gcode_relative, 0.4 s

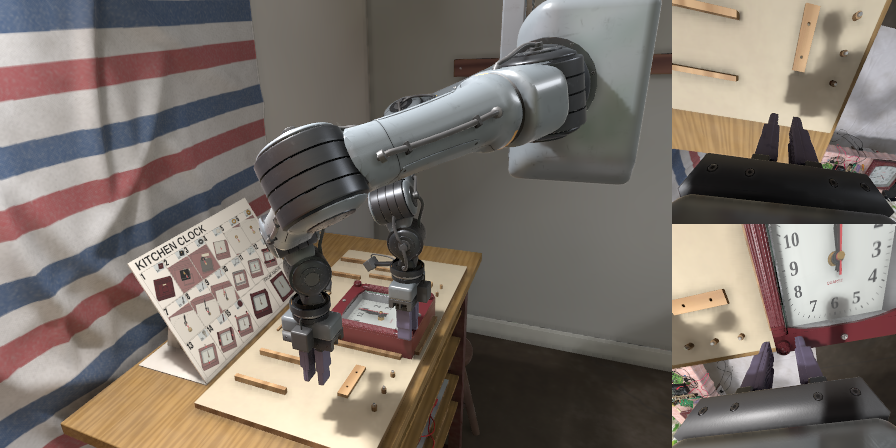R 272 85 83, 0 0 -100, -2 -100 0, 32. L 367 320 115, 0 0 -100, -100 1 0, 18. Base. Camera -9 960 697, 41 -83 -37, -90 -42 -6

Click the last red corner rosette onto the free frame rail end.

T1 G91 G1 X13.9 Y-46.8 Z28.1
